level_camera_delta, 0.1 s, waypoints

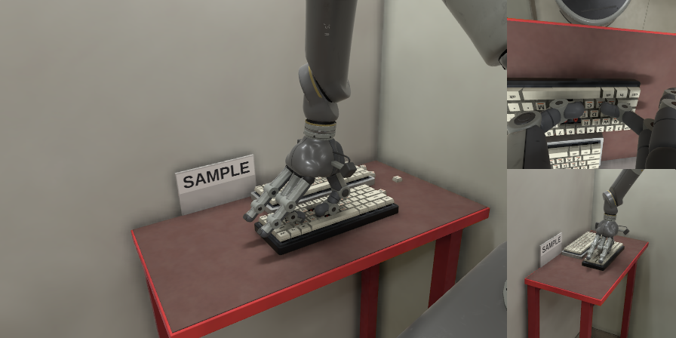R 86 407 703, -12 99 -4, -90 -13 -43, 25, tips 0 -24 153, 30 122 159, 0 24 160, -30 125 157. Camera 443, -3 38 92, 100 8 0

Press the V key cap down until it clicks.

R499487499496500504510t500490511i500503497m500500500r500500500
